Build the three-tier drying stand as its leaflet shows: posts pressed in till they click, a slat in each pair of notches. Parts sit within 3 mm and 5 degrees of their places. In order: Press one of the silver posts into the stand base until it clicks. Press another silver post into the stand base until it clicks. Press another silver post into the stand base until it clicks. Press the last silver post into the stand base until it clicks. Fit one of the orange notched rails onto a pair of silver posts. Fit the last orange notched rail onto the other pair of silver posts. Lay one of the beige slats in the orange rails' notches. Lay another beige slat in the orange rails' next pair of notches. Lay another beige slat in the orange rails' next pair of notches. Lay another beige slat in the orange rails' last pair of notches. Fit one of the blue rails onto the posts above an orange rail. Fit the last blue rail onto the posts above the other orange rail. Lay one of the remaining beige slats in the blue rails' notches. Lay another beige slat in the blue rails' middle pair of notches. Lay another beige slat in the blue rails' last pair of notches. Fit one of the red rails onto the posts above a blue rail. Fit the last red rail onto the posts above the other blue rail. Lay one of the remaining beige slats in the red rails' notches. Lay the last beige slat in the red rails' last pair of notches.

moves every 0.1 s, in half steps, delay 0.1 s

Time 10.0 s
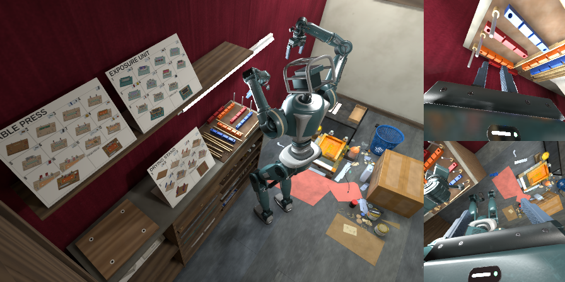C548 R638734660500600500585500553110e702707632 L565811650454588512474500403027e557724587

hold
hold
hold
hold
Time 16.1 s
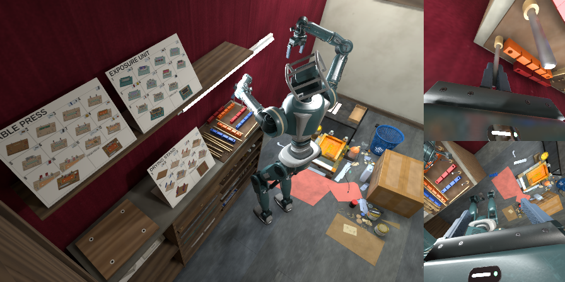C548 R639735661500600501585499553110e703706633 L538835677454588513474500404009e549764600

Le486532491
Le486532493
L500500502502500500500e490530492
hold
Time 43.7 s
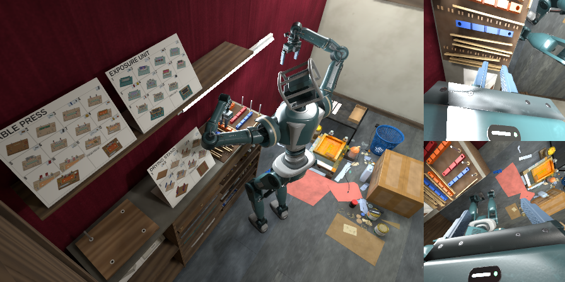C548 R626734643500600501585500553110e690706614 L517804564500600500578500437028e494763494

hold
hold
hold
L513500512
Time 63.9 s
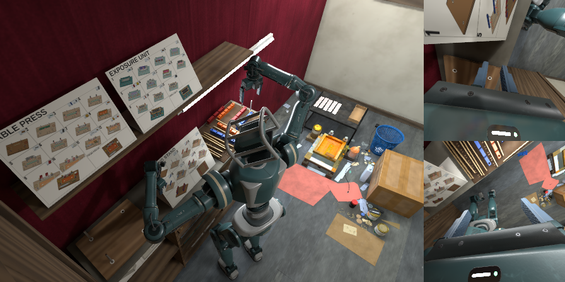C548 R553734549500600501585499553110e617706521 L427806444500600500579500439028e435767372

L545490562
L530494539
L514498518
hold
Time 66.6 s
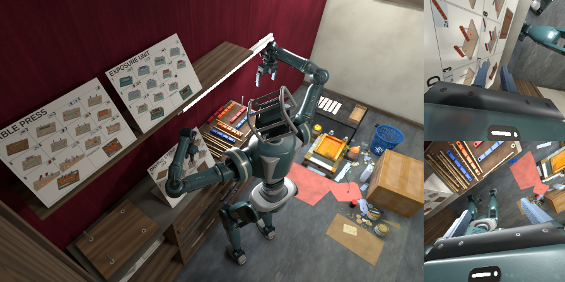C548 R581734586500600501585499553110e645706558 L465804496500600500579500439028e455766424

B515459501
B515459501
B515459500
B515460500
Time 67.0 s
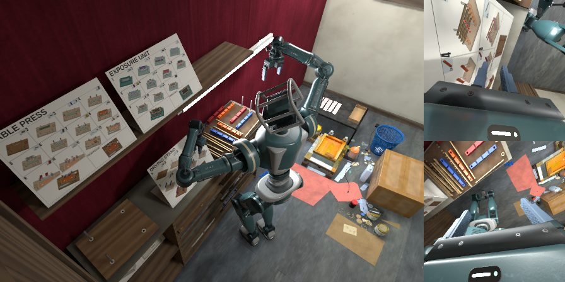C548 R592734601500600501584499554110e656706573 L477804510500600500579500439028e466766438

B515460500
B514461500
B514462500
B513464500
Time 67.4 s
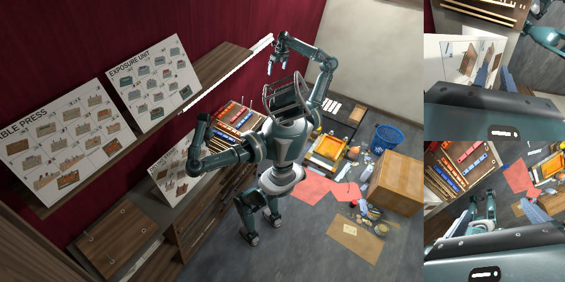C548 R603734615500600501584499554110e667706587 L487804525500600500579500439028e477766453

B513465500
B512467500
B512469500
B511470500
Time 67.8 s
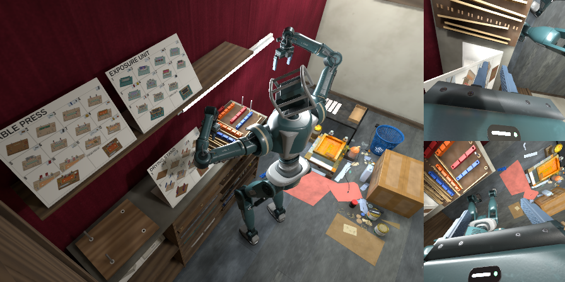C548 R612734628500600501584500554110e676706600 L497804538500600500579500439028e486766466

B510472500
B509475500
B508478500
B508480500
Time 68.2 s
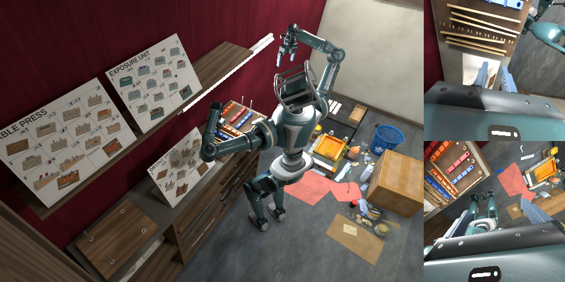C548 R620735638500600500584500554110e684706610 L505804548500600500579500439028e494766476

B507483500
B505486500
B504489500
B503492500
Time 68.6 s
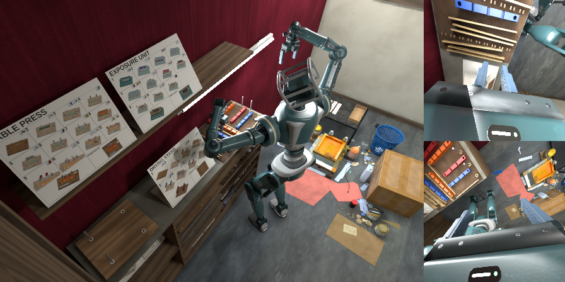C548 R624735645500600500584500554110e689706616 L509804554500600500579500439028e498766482

B502495500
hold
hold
hold
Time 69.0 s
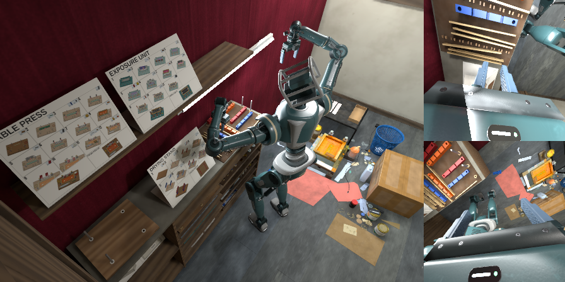C548 R626735647500600500584500554110e690706619 L511804556500600500579500439028e500766484

hold
hold
L509500515
L520502531
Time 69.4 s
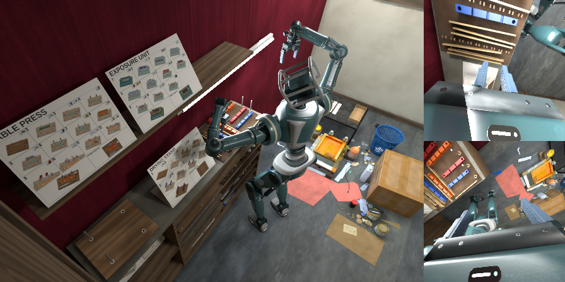C548 R626734647500600501584500554110e690706618 L511804556500600500579500439028e500766484

L536504556
L550506576
L564510595
L571516608
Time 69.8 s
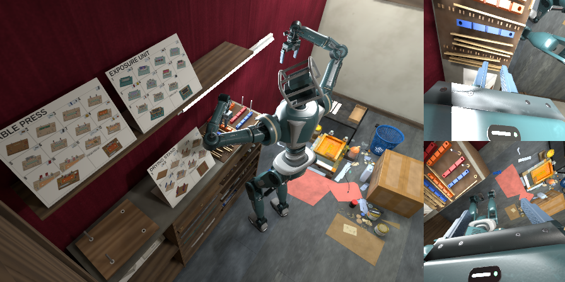C548 R626734646500600501584499554110e690706618 L518805567500600500579500439028e496765497

L576522613e496494642
L573524612
L574524614
L576524613
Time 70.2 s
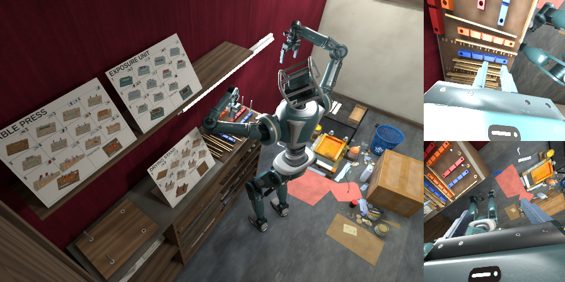C548 R626734647500600501584499554110e690706618 L533809590500600499579499439028e495764527

L576520613
L576518613
L574518614
L574518616
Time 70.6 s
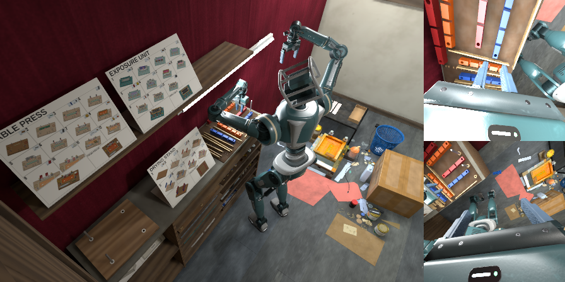C548 R626734647500600501584499554110e690706618 L549814614500600499579499439028e504766555

L574518616
L573518612
L565518601
L554516585
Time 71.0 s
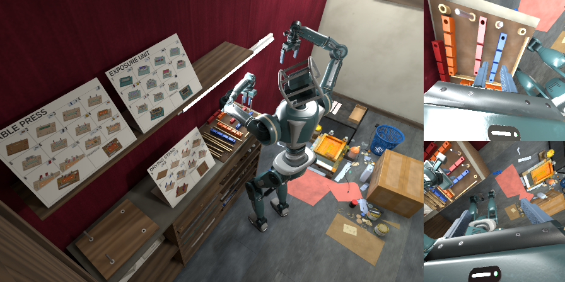C548 R626734647500600501584499554110e690706618 L565817638500600499580499439028e524767576

L536512560
L520510537
L508506519
hold
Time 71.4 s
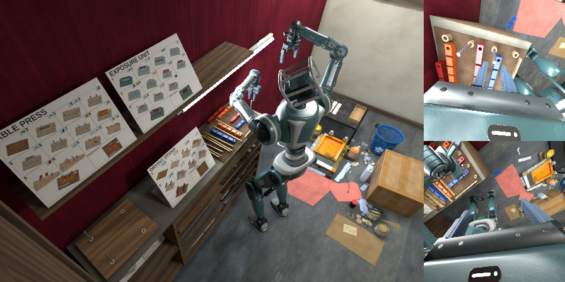C548 R626734647500600501584499554110e690706618 L573820651500600499579500439028e539768585

hold
hold
hold
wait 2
L498512498502500500500
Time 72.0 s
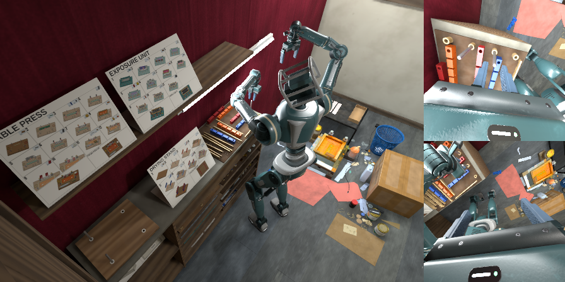C548 R626734646500600501584499554110e690706618 L574821652500600500579500439028e539768586

L498528498
L497548496
L498558498
L498556498
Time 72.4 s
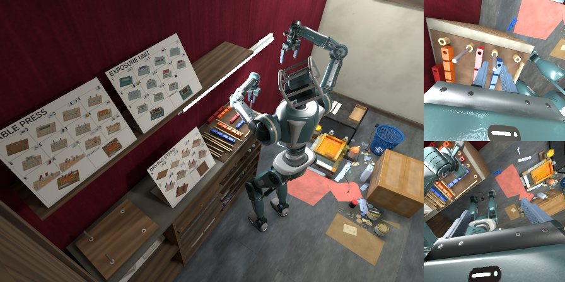C548 R626734646500600501584500554110e690706618 L573828651500600501579500439028e538770585

L500544500502500500500
L500530500
L500520500
hold
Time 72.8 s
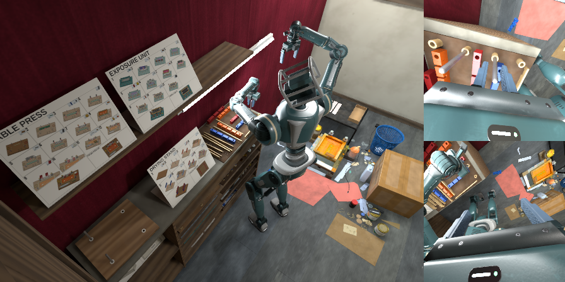C548 R626734646500600501584499554110e690706618 L573836651500600501579501439028e538775585

hold
L500500502500500500472
hold
L500500500
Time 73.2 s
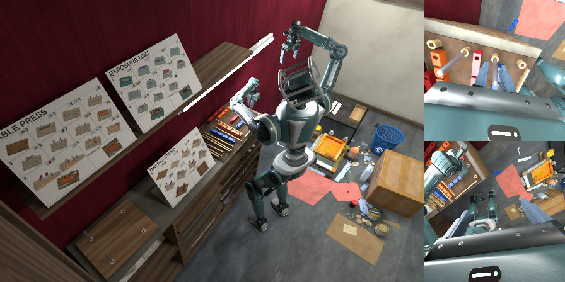C548 R626734646500600501584499554110e690706618 L573837652500600501579501439020e539776585

hold
hold
hold
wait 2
L498484500
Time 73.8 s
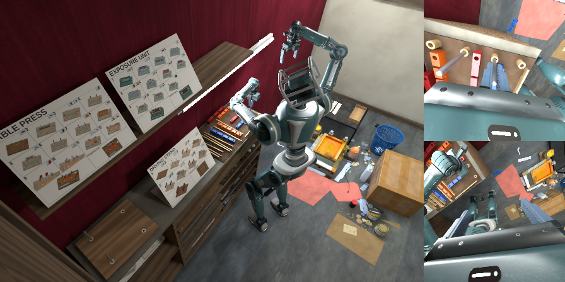C548 R626734646500600501584499554110e690706618 L573837651500600501579500439009e539776585

L498466500
L498446498
L495438495
L485444476
